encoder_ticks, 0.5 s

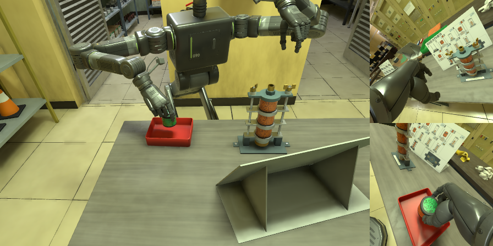R joints 89 88 -79 130 -96 52 -146, 413 -272 110, -7 25 -97, 96 26 0, 35, tips 15 12 125, 15 79 126, 6 45 63, -10 42 56, -22 41 51. L joints 104 46 -51 121 68 -109 62, 474 190 321, 17 0 -99, -99 -2 -17, 33, tips 15 -14 124, 15 -80 125, 6 -43 74, -10 -40 66, -22 -39 59. Torso joints 181. Base. Camera 1150 -391 638, -77 19 -61, 29 95 -7
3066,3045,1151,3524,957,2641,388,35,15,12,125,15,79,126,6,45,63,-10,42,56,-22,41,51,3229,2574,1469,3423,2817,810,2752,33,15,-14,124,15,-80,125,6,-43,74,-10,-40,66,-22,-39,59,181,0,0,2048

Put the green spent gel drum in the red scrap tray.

3013,3041,1117,3527,885,2577,409,20,16,25,123,16,67,124,6,44,64,-10,42,56,-21,40,52,3229,2575,1469,3423,2817,810,2752,33,15,-13,124,15,-80,125,6,-43,75,-11,-40,66,-21,-39,59,181,0,0,2048
